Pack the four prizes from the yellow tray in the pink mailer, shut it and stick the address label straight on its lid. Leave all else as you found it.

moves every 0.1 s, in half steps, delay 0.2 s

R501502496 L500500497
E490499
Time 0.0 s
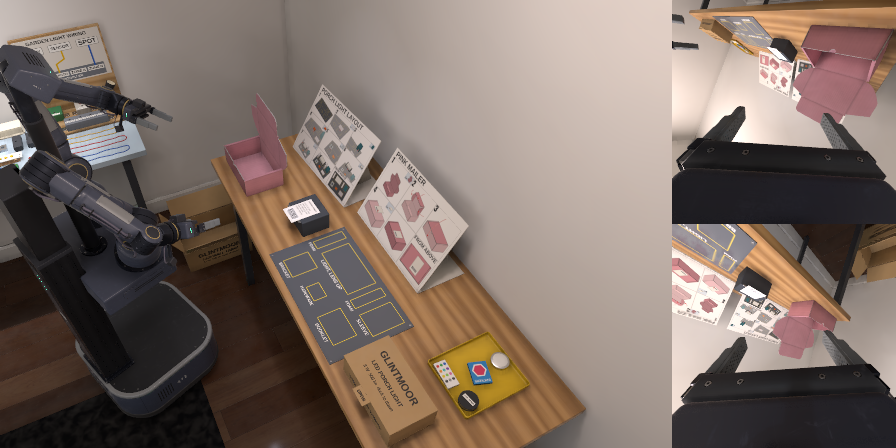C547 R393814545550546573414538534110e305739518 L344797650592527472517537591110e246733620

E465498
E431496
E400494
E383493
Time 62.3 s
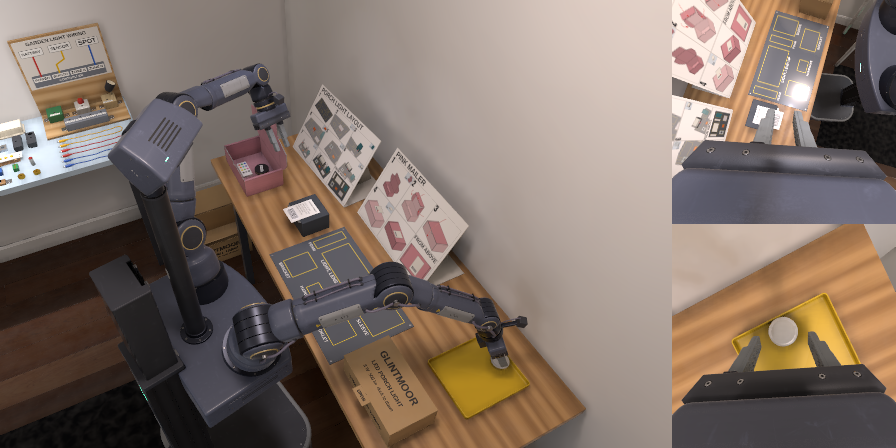C547 R618854452540591503508500400068e527758441 L455774587533585459421500438026e388711547

R513562501
R508570500
R502548498
R496524499
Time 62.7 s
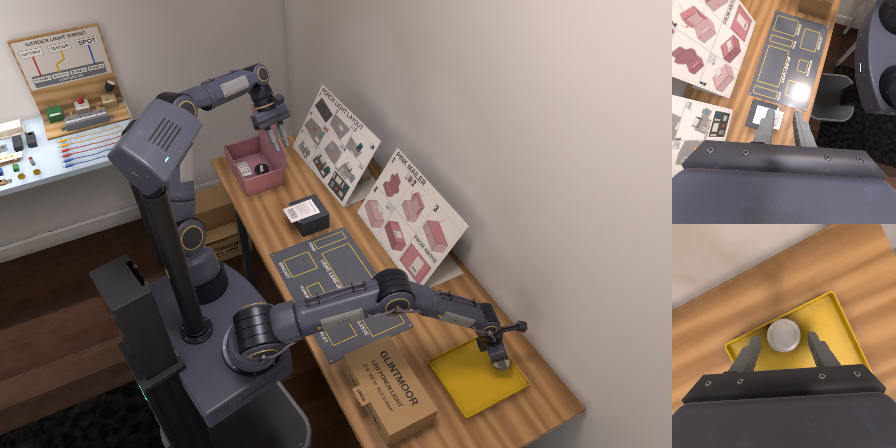C547 R620864452540592503508500400068e529768441 L455774587533585459422500438026e388711547

hold
R496500499
R495500497500502500460
R495500497500502500460
R496498499500500500460
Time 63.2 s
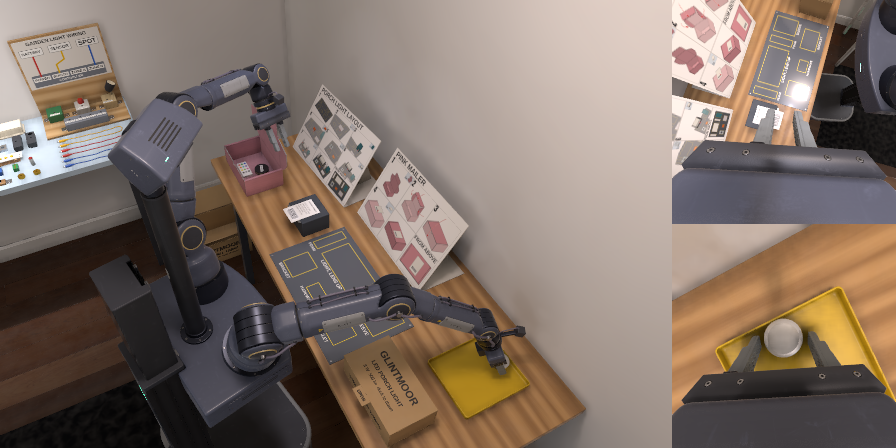C547 R620867452540592503508500400068e530770441 L455774587533585459421500438026e388711547

hold
R498500498500500498460
R497500496500500498490
R495500497500500500490
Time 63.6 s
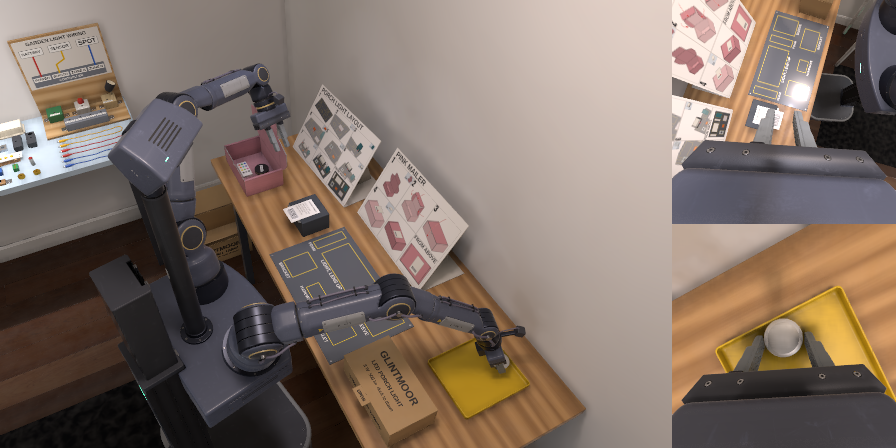C547 R620867452540592503507500400055e530770442 L455774587533585459421500438026e388711547

R496500499500500500490
hold
hold
hold
hold
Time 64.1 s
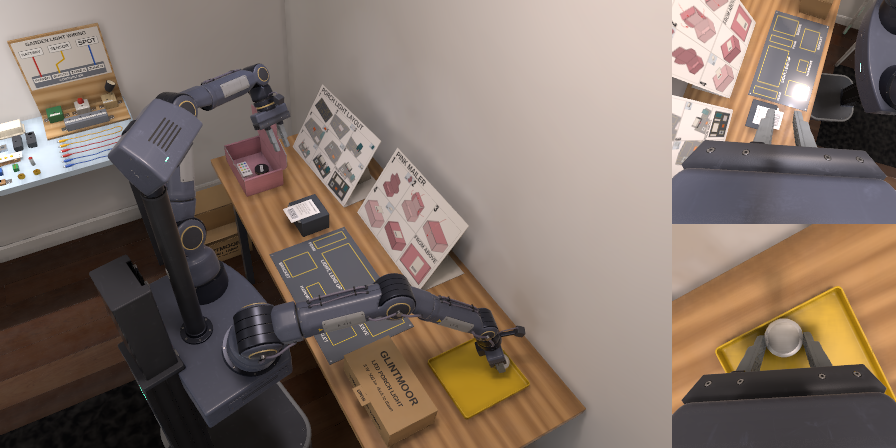C547 R620867452541591503507500400054e529770442 L455774587533585459421500438026e388711547

R497476496
R492450502500498500500
R474440522500486500500
R450452543498474502500
R431464560496472503500
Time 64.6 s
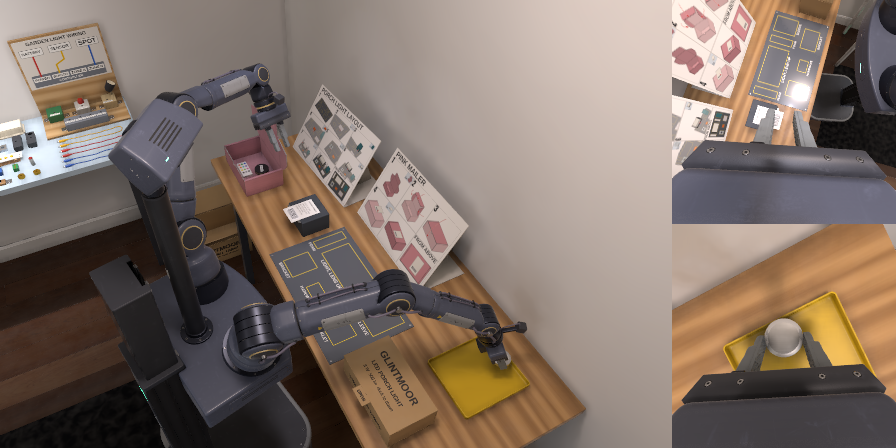C547 R617858455540591505514500401054e528762441 L455774587533585459421500438026e388711547

R419476570497476505500
R413486573497480505500
R413488572499480504500
R411486572499478504500
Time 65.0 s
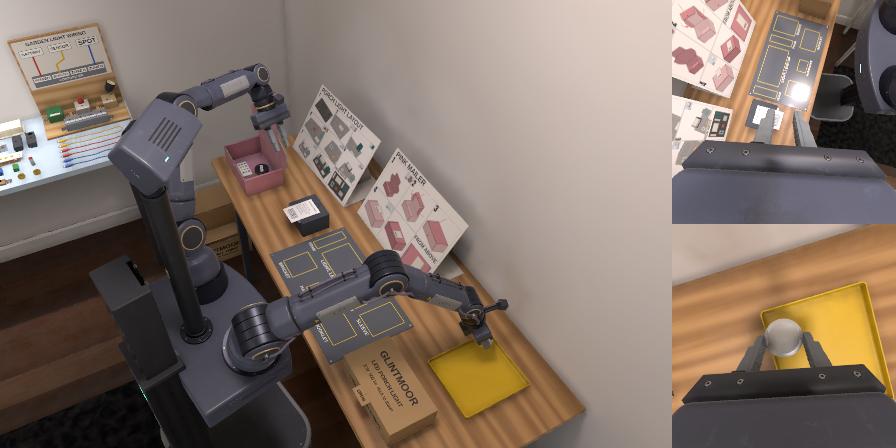C547 R601853470537593510531498405054e522748446 L455774587533585459421500438026e388711547

R411486572498478502500
R413486572498480502500
R413486572498480502500
R414486569498480502500
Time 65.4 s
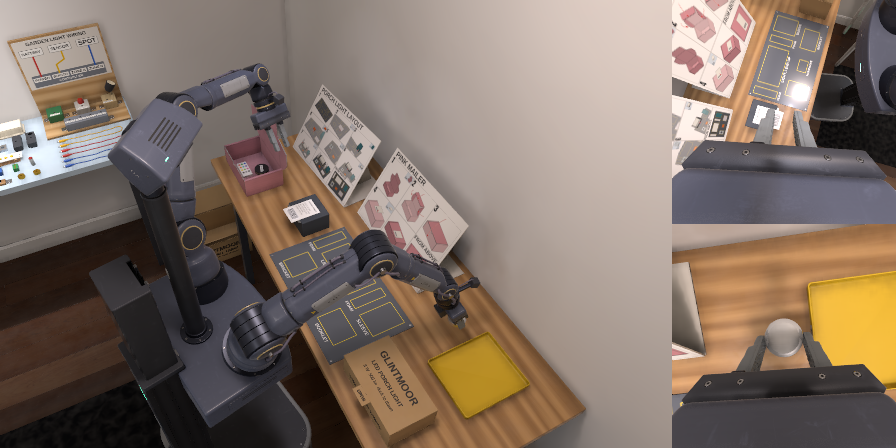C547 R585851484534593514544498410054e514739452 L455774587533585459421500438026e388711547

R411486570500478502500
R412488568501480504500
R412488566500480502500
R412488566500480502500
